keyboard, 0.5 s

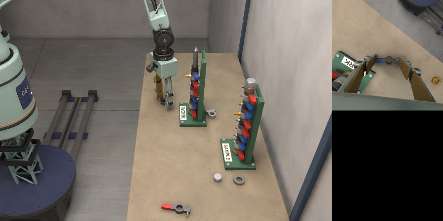R -17 952 1257, 0 100 0, -45 0 89, 88. Base. Camera 977, 0 63 78, 100 1 0

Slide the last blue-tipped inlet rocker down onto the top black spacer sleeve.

> r11 x10
